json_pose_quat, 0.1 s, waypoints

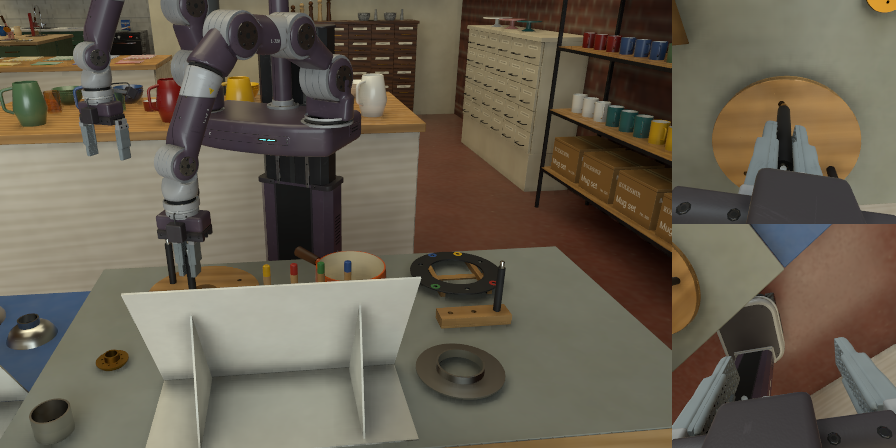R 318 -280 291, 0 1 -100, 0 -100 -1, 94. L 493 76 128, 0 0 -100, 22 -98 0, 15. Base. Camera 1298 762 645, -84 -38 -38, -41 91 -1
{"right": {"position": [0.318, -0.280, 0.291], "rotation": [0.003, -1.000, 0.000, -0.001], "gripper": 0.094}, "left": {"position": [0.493, 0.076, 0.128], "rotation": [0.000, -0.994, -0.111, 0.002], "gripper": 0.015}, "base": [0.000, 0.000, 0.000]}

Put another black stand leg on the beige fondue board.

{"right": {"position": [0.318, -0.279, 0.290], "rotation": [-0.001, -1.000, 0.000, 0.000]}, "left": {"position": [0.489, 0.076, 0.120], "gripper": 0.000}, "base": [0.001, 0.000, 0.000]}
